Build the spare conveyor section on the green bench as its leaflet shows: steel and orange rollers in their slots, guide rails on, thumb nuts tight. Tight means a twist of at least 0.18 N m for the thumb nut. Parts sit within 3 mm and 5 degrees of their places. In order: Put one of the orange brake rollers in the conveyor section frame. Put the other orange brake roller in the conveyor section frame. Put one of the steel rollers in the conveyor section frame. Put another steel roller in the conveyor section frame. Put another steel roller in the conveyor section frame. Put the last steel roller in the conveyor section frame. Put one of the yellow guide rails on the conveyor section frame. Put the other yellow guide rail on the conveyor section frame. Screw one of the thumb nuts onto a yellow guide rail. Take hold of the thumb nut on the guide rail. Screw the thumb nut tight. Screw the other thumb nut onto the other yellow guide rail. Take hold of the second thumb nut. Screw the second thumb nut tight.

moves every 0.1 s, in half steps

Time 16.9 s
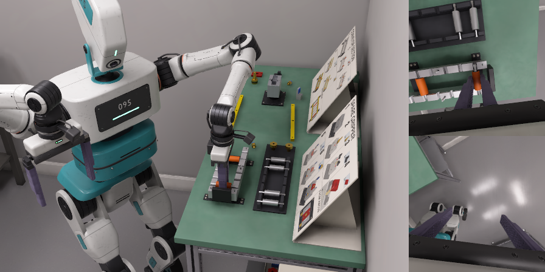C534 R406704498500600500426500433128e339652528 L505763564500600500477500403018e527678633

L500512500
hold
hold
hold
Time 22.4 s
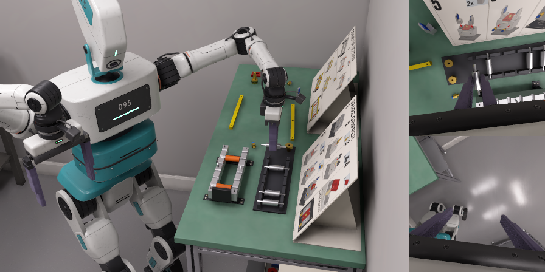C534 R406704498500600500426500433128e339652528 L547755606501600499477499403018e530691679

L418460510
L408482512e492494516
L402496514e492494516
L404510514
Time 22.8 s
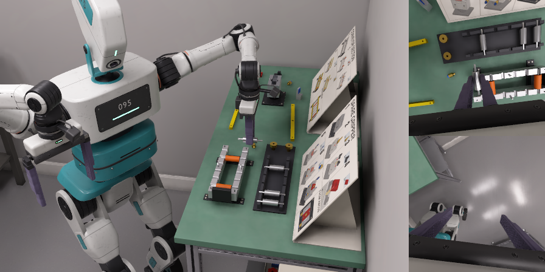C534 R406704498500600500426500433128e339652528 L526752609502600500477500403018e528689684

L412524512
L442536506
L472542502
L490530500
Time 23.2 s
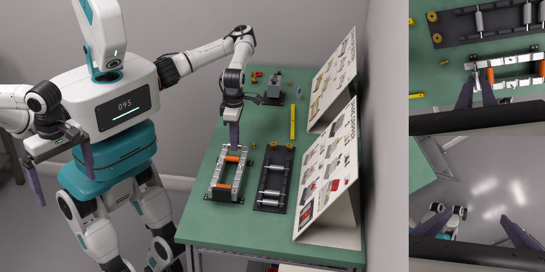C534 R406704498500600500426500433128e339652528 L516759610501600500477500403018e528691684

hold
hold
hold
L500510500
L498522500
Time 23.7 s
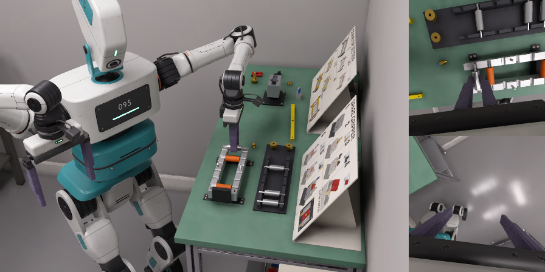C534 R406704498500600500426500433128e339652528 L516761610500600500477500403018e529692684

L498526500
L500522500500500502510
L500512500
hold
